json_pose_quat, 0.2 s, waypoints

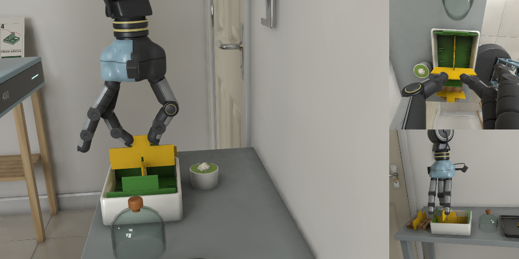R 474 -225 126, 0 1 -100, -100 -3 0, 25, tips 0 -25 176, 30 98 176, 0 22 178, -30 101 174. Camera 556 -986 384, 2 95 -32, 100 -4 -4
{"arm": {"position": [0.474, -0.225, 0.126], "rotation": [0.003, -0.716, 0.698, 0.003], "gripper": 0.025, "thumb": [0.000, -0.025, 0.176], "index": [0.030, 0.098, 0.176], "middle": [0.000, 0.022, 0.178], "ring": [-0.030, 0.101, 0.174]}}

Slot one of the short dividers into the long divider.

{"arm": {"position": [0.475, -0.225, 0.114], "rotation": [0.003, -0.716, 0.698, 0.002], "gripper": 0.010, "thumb": [0.000, -0.016, 0.173], "middle": [0.000, 0.009, 0.173], "ring": [-0.030, 0.100, 0.174]}}
